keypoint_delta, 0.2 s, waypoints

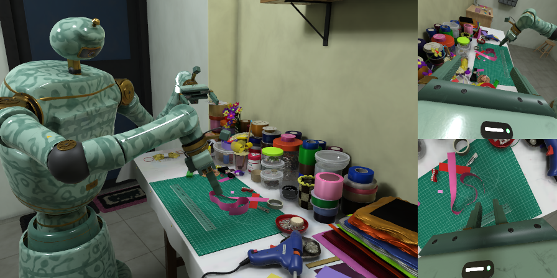R 21 400 837, 42 91 0, 12 -6 -99, 25. L -28 245 1269, 36 29 -89, -93 2 -37, 110. Camera 1252, 0 29 96, 100 0 0

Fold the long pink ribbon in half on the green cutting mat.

R503508501498501499498501499 L500500500499500500499499500
